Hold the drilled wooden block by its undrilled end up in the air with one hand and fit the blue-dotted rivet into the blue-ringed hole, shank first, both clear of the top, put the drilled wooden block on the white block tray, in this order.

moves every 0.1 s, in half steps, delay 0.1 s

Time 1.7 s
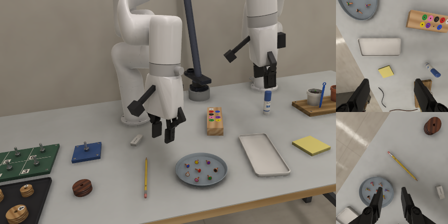C525 R490588397490599488420500560035e466480494 L564568431512599500495500600085e601485526

R545534510493404502500 L477532523502444494500
R546536513492404500490 L477532523502444494500
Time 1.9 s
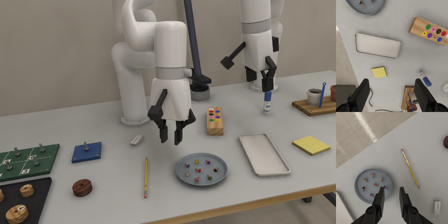C525 R496592399495598482402499521027e464480493 L561572434514599505470500595085e600486524

R544544512492410498500 L477532523502446494500
R537558510494420498496 L477534523504446495500
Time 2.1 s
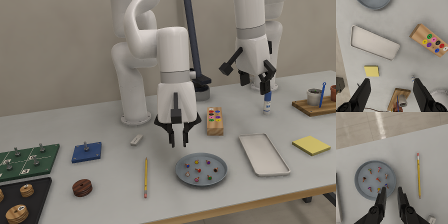C525 R500595400501598479400500495021e464480493 L558574436515599507456500590082e599486523

R527562507494440498500 L475530522503444497500
R518556503497464497500 L475532522505444497500
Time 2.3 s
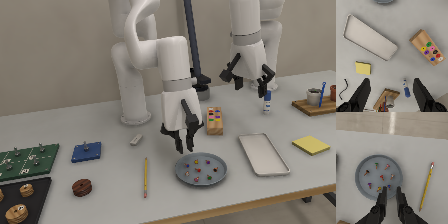C525 R503601401507597478405499468020e463480487 L556578438515598511439500579082e598487521

R508542502499484498500 L477532523505448497500
R502524501 L480528519505452497500
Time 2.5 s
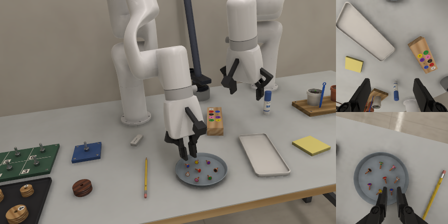C525 R505608401510597479409500458020e462480478 L553582441513598517422500562082e596489519

L484520514502464499500
R500504500 L492512508502480499500
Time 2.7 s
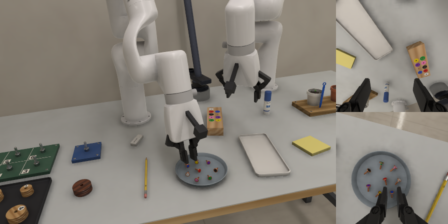C525 R505608401510597478409500458020e461481477 L552584443511598519415500552082e596489519

L497504503500492500500
hold
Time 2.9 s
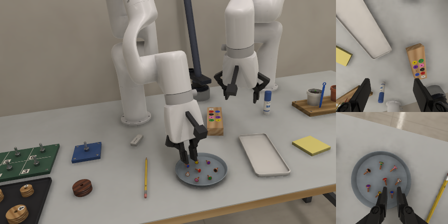C525 R505609401510597478409500458020e461481477 L551585443511597520412500547082e596490518

hold
hold
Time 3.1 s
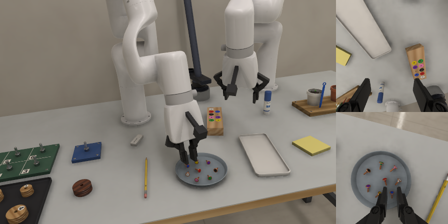C525 R505609401510597478409500458020e461481477 L551585443511597520412500547082e596489518

R500504500
R500508500
R500516500
